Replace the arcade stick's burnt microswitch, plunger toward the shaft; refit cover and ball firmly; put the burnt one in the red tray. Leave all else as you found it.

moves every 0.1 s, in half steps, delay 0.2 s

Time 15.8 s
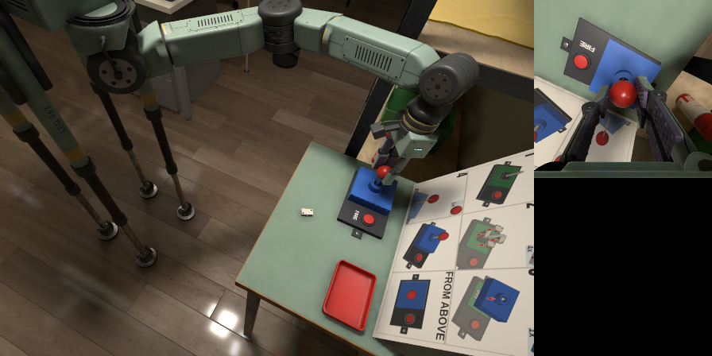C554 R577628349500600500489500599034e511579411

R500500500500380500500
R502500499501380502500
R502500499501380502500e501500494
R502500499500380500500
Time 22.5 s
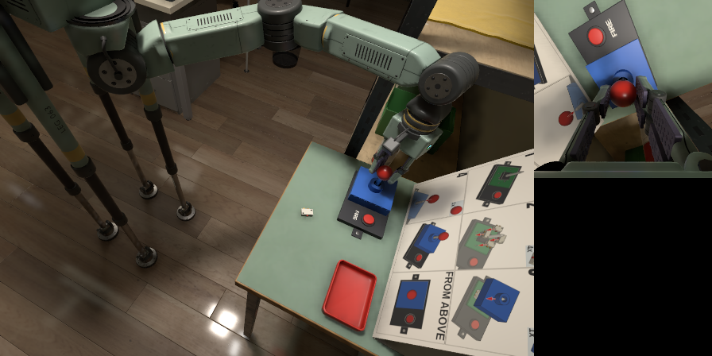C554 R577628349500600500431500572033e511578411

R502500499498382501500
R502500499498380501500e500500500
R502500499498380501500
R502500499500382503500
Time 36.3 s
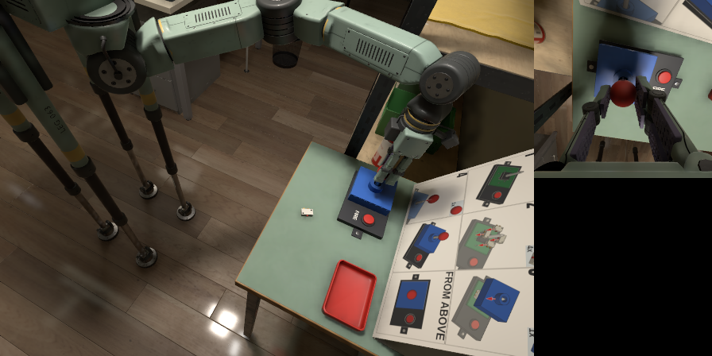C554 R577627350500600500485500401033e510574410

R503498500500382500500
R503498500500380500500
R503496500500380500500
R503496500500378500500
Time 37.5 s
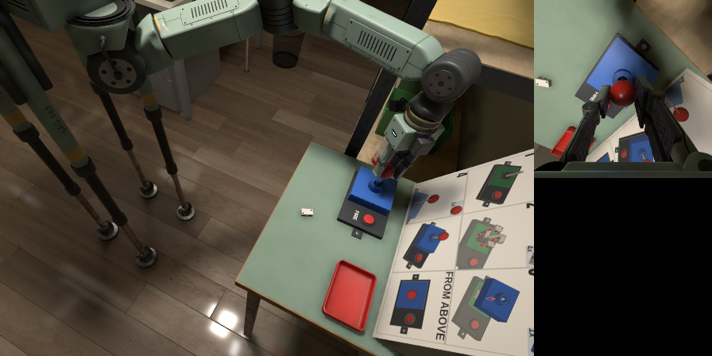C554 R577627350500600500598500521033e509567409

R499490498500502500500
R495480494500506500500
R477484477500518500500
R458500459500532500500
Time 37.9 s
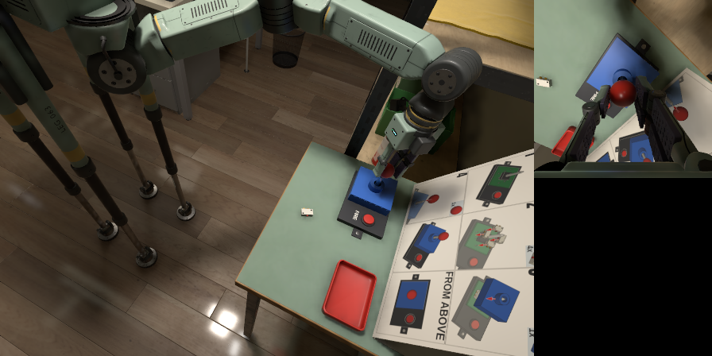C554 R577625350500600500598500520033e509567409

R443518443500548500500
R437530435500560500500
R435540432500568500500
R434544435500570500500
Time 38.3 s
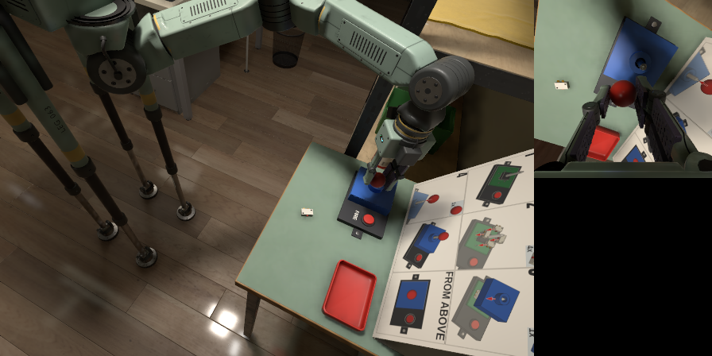C554 R568626340500600500600500493033e508566409

R435550436498570501500
R441554440498566501500e514536482
R447556448501558502500
R457554457500548500500
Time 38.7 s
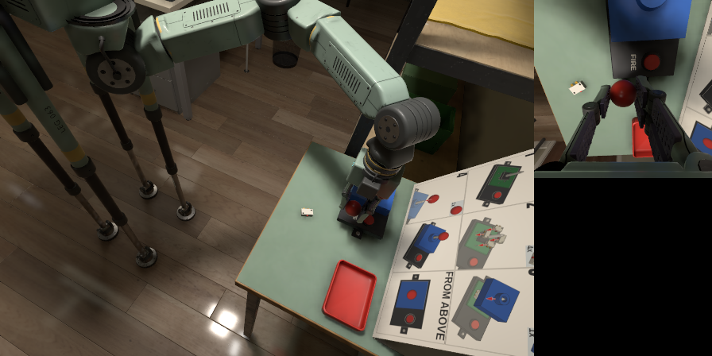C554 R554636327500600500584500445033e510569407

R474546472500534500500
R487536487500520500500
R495526494
R496518498
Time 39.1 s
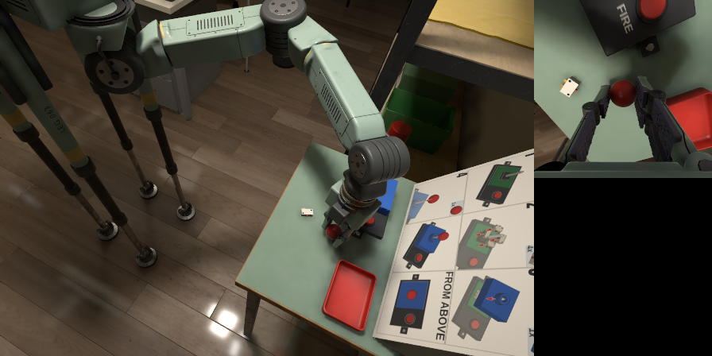C554 R547647319500600501563500422033e512576402

hold
R501502502
hold
hold
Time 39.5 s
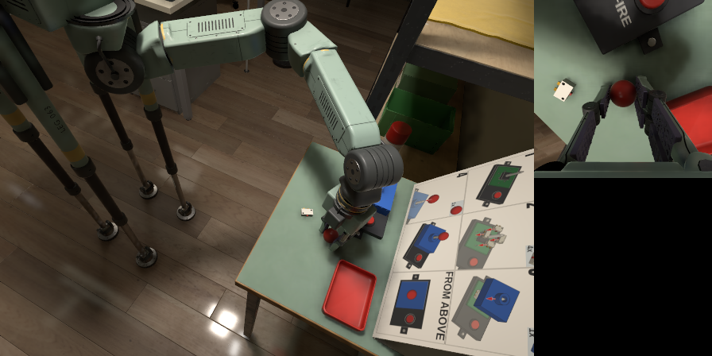C554 R546650319500600500561500421033e513578402

R500502500500500500517
hold
hold
hold
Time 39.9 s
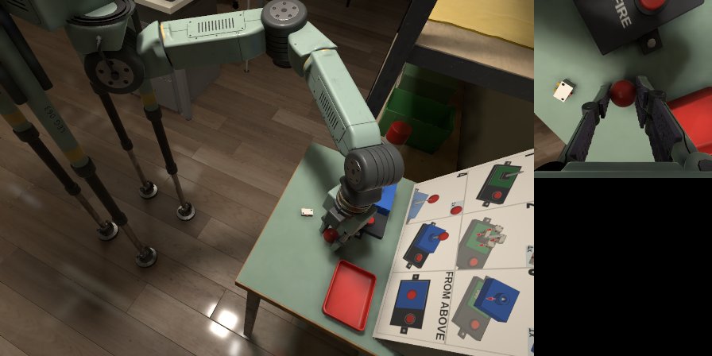C554 R546650319500600500561500421037e513578402

hold
hold
R500494500
R500472500500502500500
R501444502500508500500
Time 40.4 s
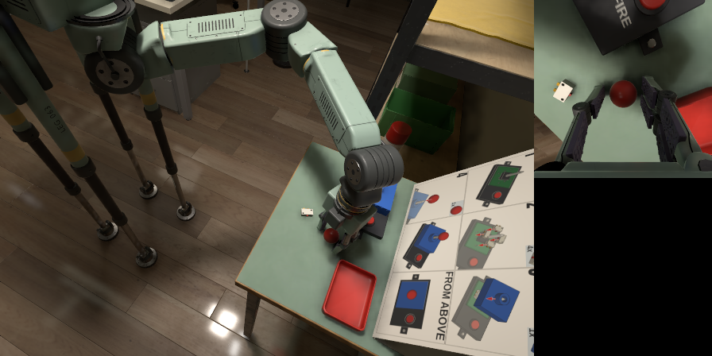C554 R546650319500600500561500421050e513578402

R502416503500522500500
R506398505500536500500
R511392511500546500500
R518392517500552500500
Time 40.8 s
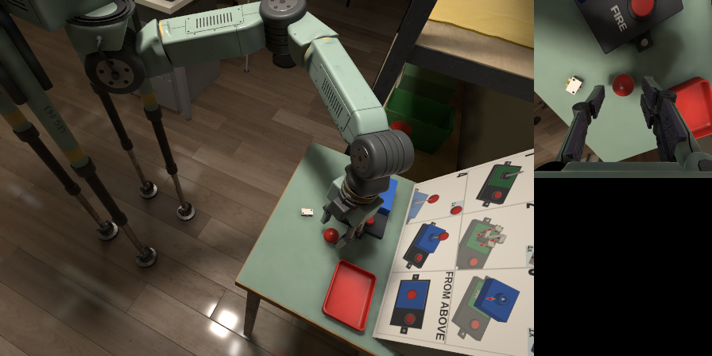C554 R546639319500600500555500417050e512573402

R525396526500556500500
R533398533500558500500
R544410544500558500500
R553426552500556500500
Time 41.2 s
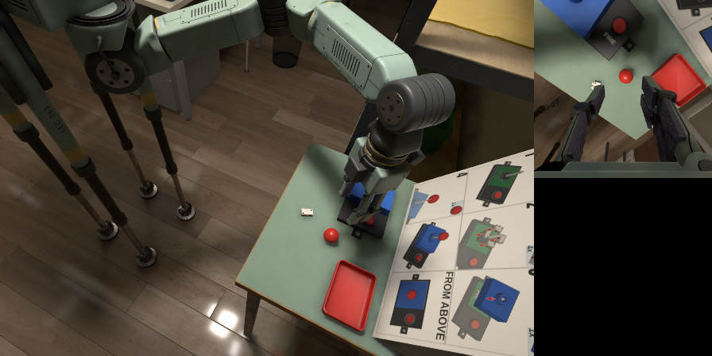C554 R550617322500600500522500403050e509565403

R565452564500554500500
R571480572502552499500
R569522570502546499500
R562558564502538499500
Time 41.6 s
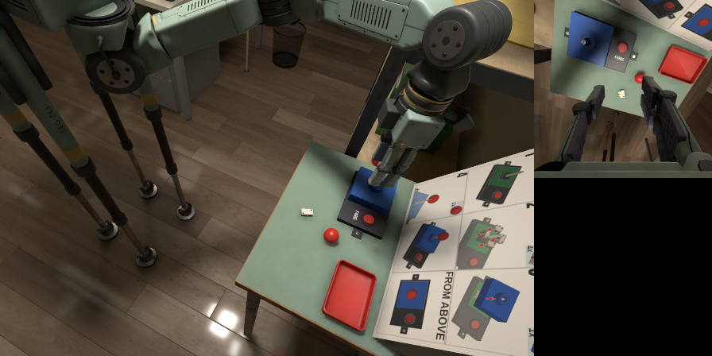C554 R561601333500600499482499402050e508561404

R549586548500522500500
R537602537500510500500
R522606521
R514608515
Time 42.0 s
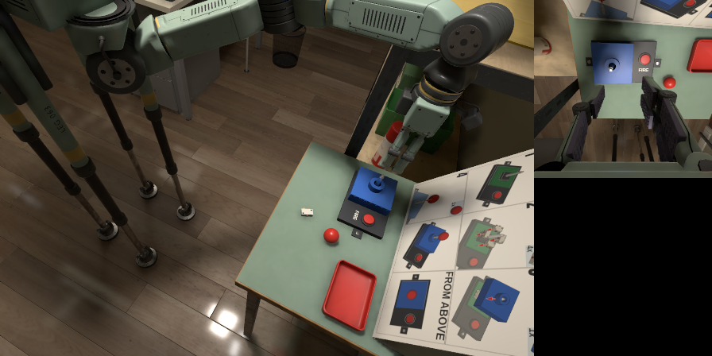C554 R573610346499600500456499410050e509568407

R508594507
R505578504
R502552499
R500534500
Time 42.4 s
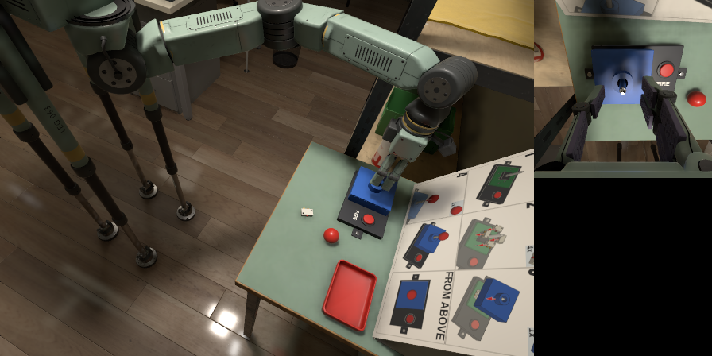C554 R577632350499600500455499411050e511578411

R500514500
R498506501
hold
hold
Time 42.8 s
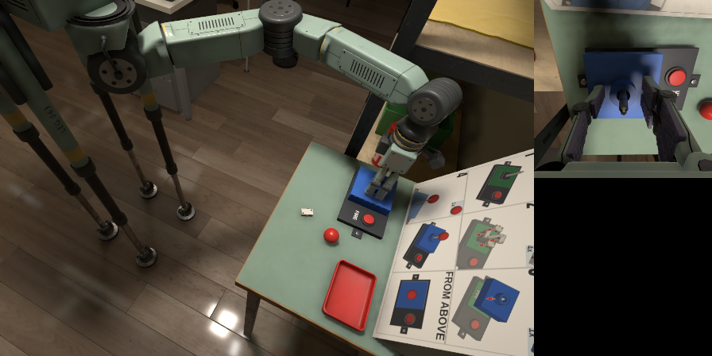C554 R577640349499600500455499410050e511582412

R500498500500500500460
R500498500500500500460
R500500500500500500460
R500500500500500500460
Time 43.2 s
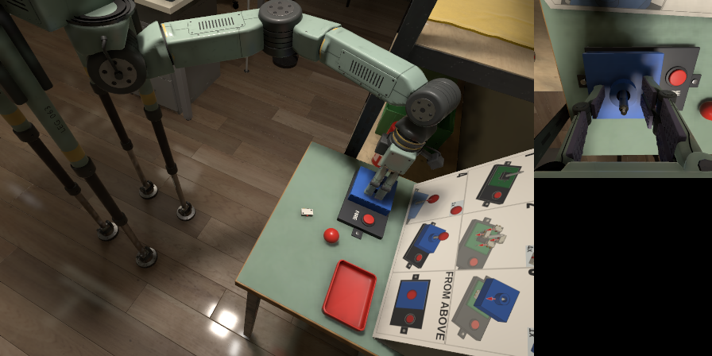C554 R577640350500600500455499410049e511582412

R500500500500500500465
hold
hold
hold
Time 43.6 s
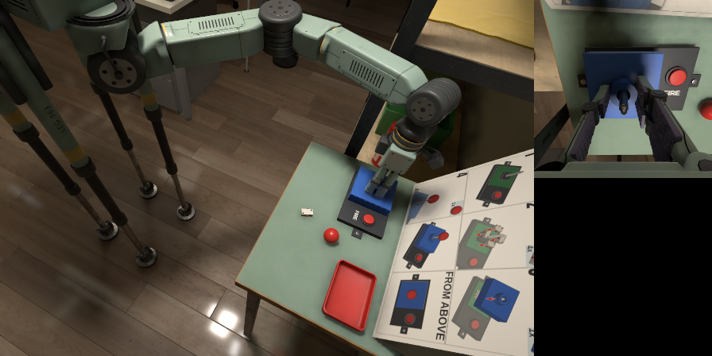C554 R577640350500600500455500410035e511582412

hold
R500496500
R500490500
R500482500
R499474498
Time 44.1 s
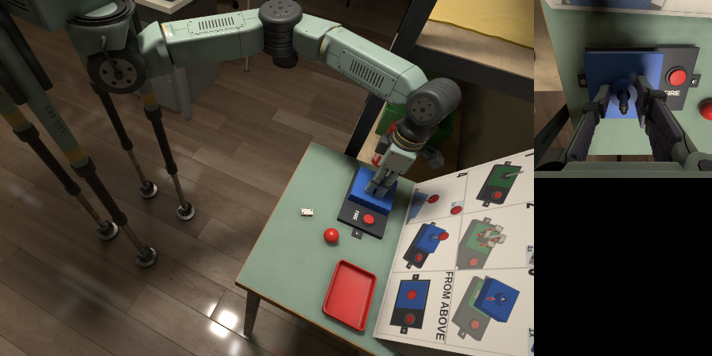C554 R577640350500600500456500410034e511582412

R499470498
R500458500
R501438502
R500428500
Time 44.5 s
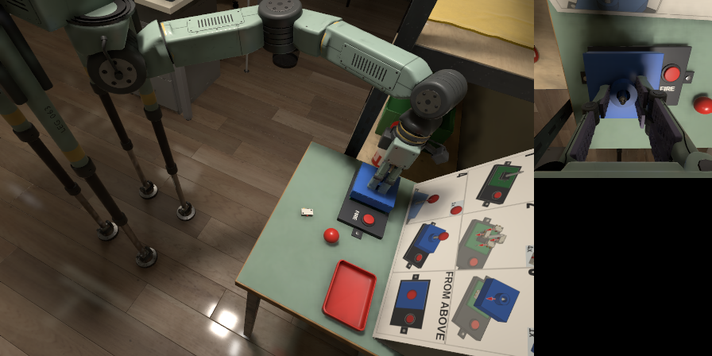C554 R577635349500600500455499410034e511580412

R499432498
R500446500
R500468500
hold
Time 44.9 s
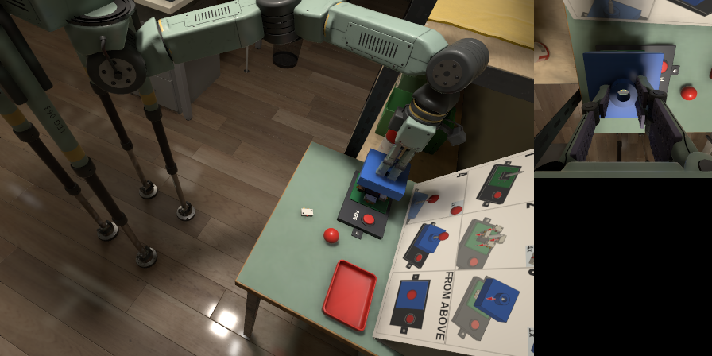C554 R577621349500600500455500410034e510573410

R500500500
hold
R497498502
R479490512
R457484523e485494549
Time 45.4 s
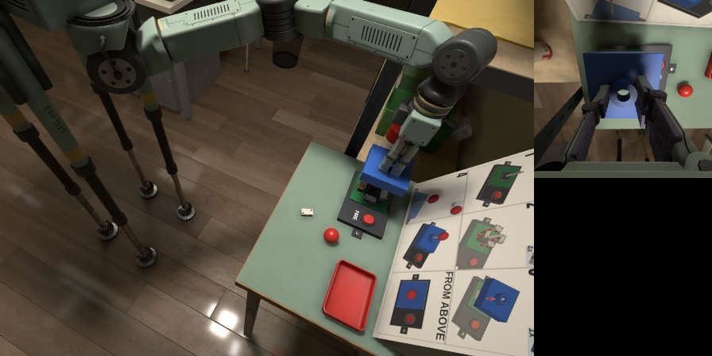C554 R577618349500600500455500410034e510571409

R430498537e474500581
R412522543e467510594
R410550544
R418568541
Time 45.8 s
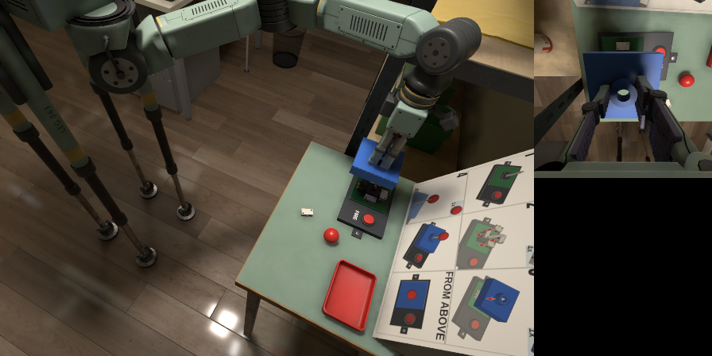C554 R569617354501600500455500411034e507570419

R436582532
R454590523
R474578512
R489558506
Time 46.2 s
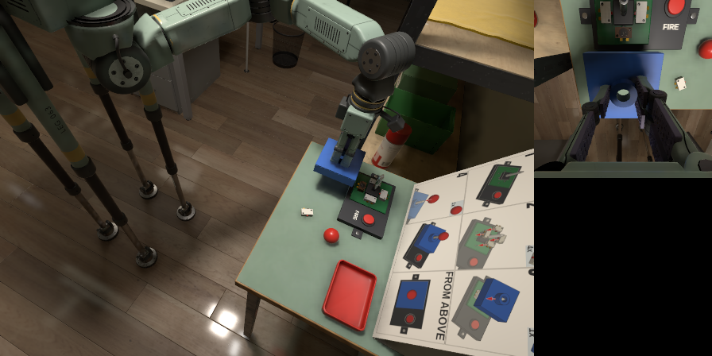C554 R552629362501600500455500410034e500576436

R496536501
R500522500
R500510500
hold
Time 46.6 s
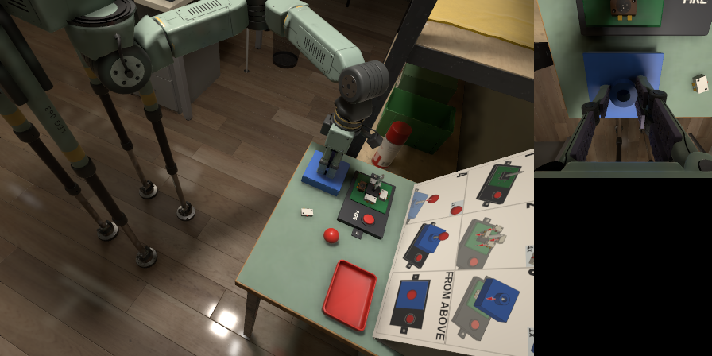C554 R549643364500600500455499411034e499582439

hold
R500502500500500500516
hold
hold
hold
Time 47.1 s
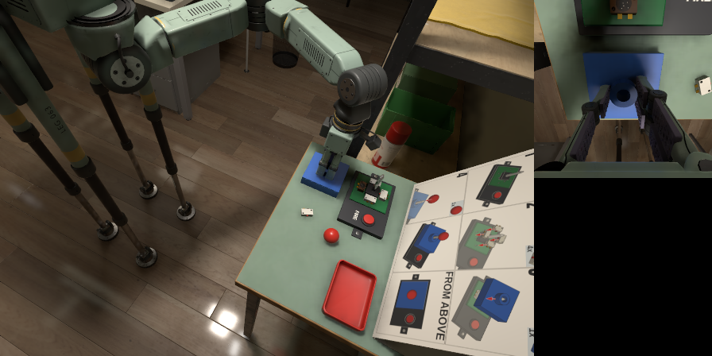C554 R549644364500600500455499411035e499582439

hold
hold
R500488500
R502468499
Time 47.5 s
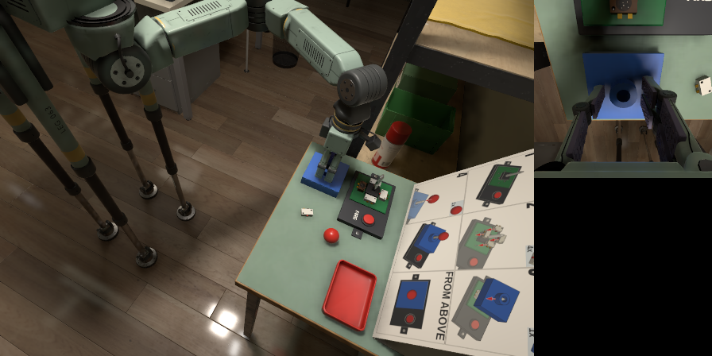C554 R549644364500600500455500411050e499582439

R518460491
R549470475
R575488463
R584506458
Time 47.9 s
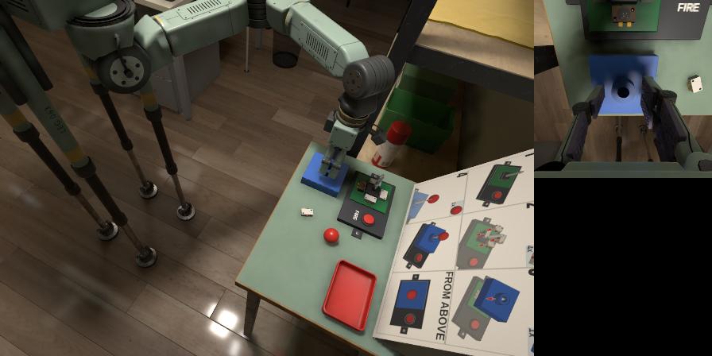C554 R551638362500600500455499410050e499580438

R570516466
R546526477
R521524491
R508512497500500497500
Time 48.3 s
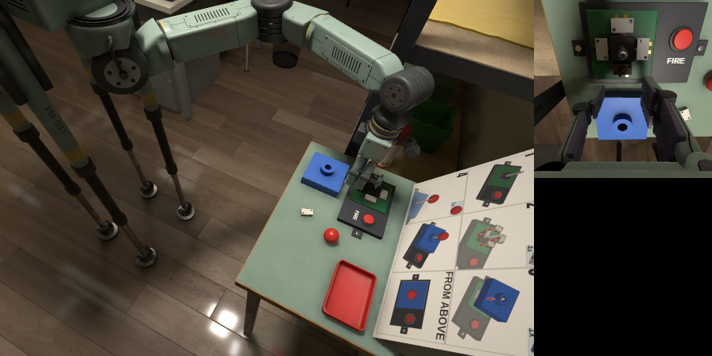C554 R566639355499600500455499410050e507581424

hold
hold
hold
R500502500500500500490
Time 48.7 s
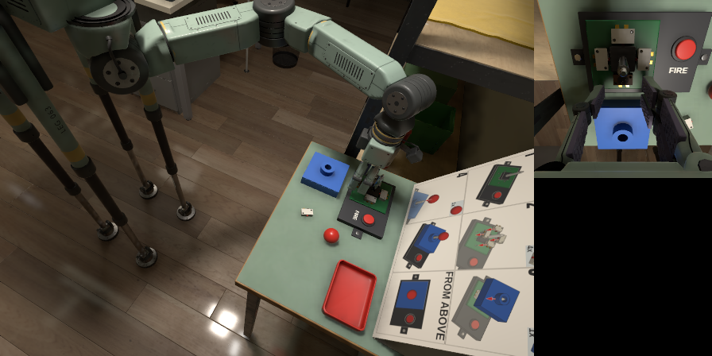C554 R568641354500600500455500410050e508582422

R500506500
R502508499
R502510499
R500512500
R498512501
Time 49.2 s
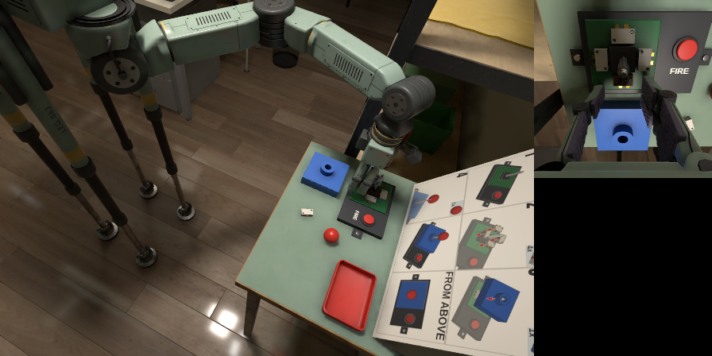C554 R568642354500600500455500410050e508583422

R500510500
R500510500
R500508500
hold
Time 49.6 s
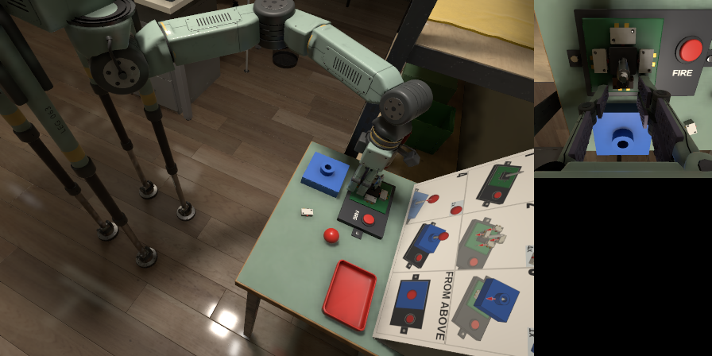C554 R568645354500600500455500410040e508584422

R500500500
hold
hold
R500500500500500500460
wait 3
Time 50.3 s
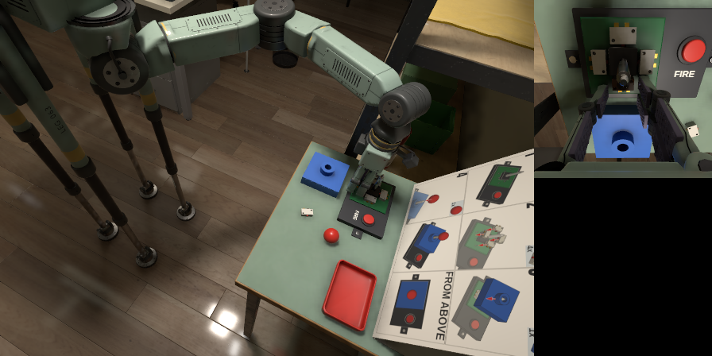C554 R568646354500600500455500410040e508584422

hold
hold
hold
hold
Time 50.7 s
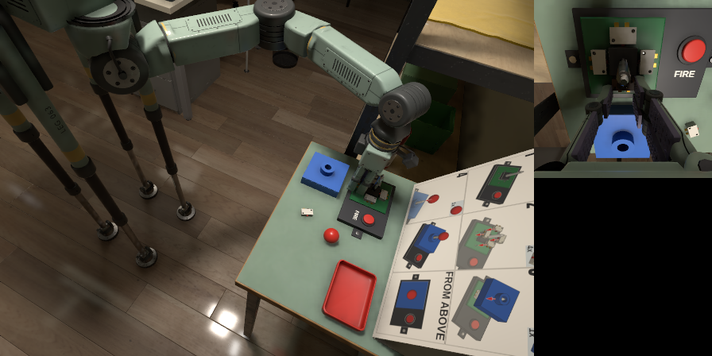C554 R568646354500600500455500410028e508584422

R500498500
R500494500
R500486500
R500482500
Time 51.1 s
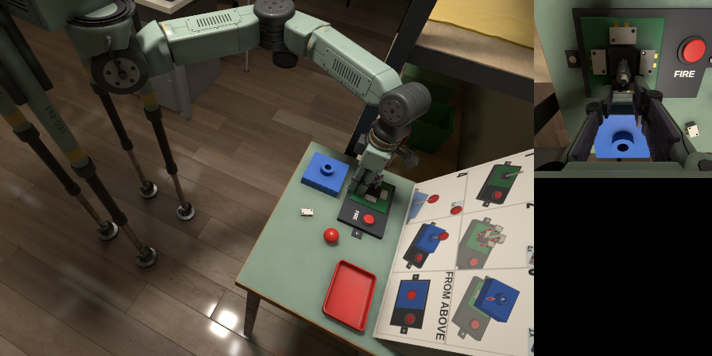C554 R568646354500600500455500410027e508584422

R500478500
R500478500
R500482500
hold
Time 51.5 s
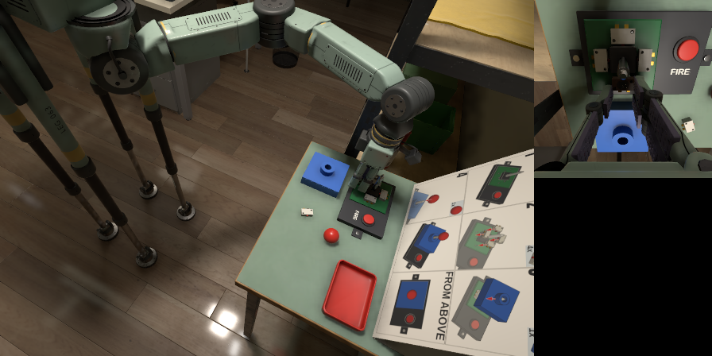C554 R568642354500600500455500410027e508582422

hold
hold
R481492485500506500500
R460486468500514500500
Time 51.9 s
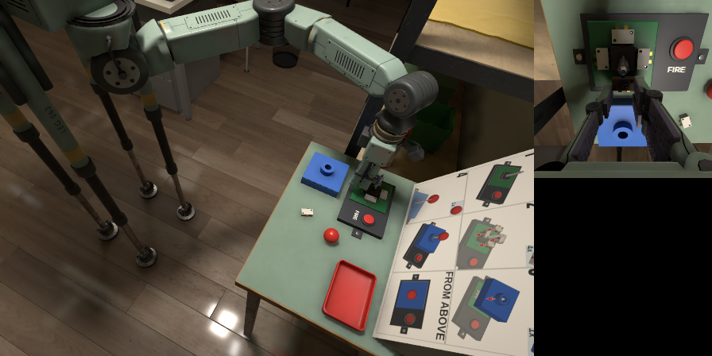C554 R568640354500600500455500410027e508581422

R437488448500524500500
R422500439500530500500
R413510430500536500500
R415516432500538500500e509514483
